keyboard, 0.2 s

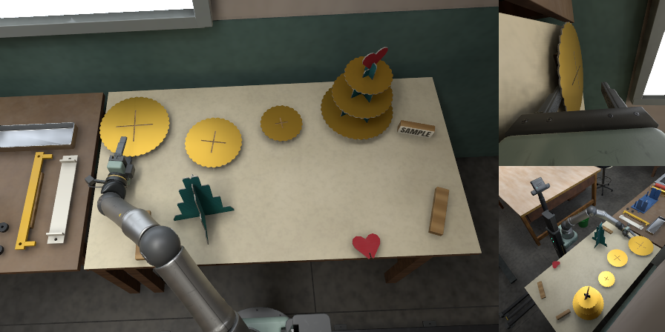R -462 1261 699, 7 14 99, 1 -99 14, 74. Base. Camera 1314, -3 90 44, 100 3 0

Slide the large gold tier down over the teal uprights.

> x40
